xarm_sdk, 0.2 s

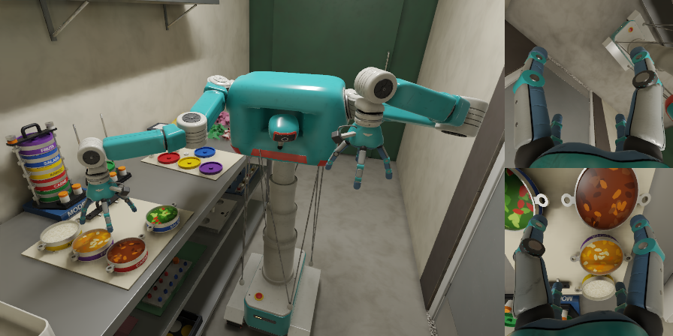R 568 -420 141, 0 -1 -100, 70 -71 1, 126, tips 0 -73 123, 73 0 123, 0 73 123, -73 0 123. L 408 278 340, 0 0 -100, 0 -100 0, 126, tips 0 73 123, 73 0 123, 0 -73 123, -73 0 123. Base. Camera 1108 236 696, -83 -29 -47, -33 95 0
right.set_servo_cartesian([567.9, -419.6, 140.8, 179.3, 0.3, 44.8])
right.set_gripper_position(850)
right.move_thumb(0.0, -72.8, 123.0)
right.move_index(72.7, 0.0, 123.1)
right.move_middle(0.0, 72.8, 123.3)
right.move_ring(-72.7, 0.0, 123.0)
left.set_servo_cartesian([407.9, 278.2, 340.4, 180.0, 0.1, -0.1])
left.set_gripper_position(850)
left.move_thumb(0.0, 72.7, 123.1)
left.move_index(72.8, 0.0, 123.1)
left.move_middle(0.0, -72.8, 123.1)
left.move_ring(-72.8, 0.0, 123.1)
base.move(0.0, 0.0, 0.0)

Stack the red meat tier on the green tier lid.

right.set_servo_cartesian([585.8, -379.5, 116.2, 179.7, 0.1, 44.8])
right.move_thumb(0.0, -72.7, 122.8)
right.move_index(72.3, 0.0, 122.7)
right.move_middle(0.0, 72.3, 122.8)
right.move_ring(-72.3, 0.0, 122.8)
left.set_servo_cartesian([407.6, 278.0, 340.5, 180.0, 0.1, -0.1])
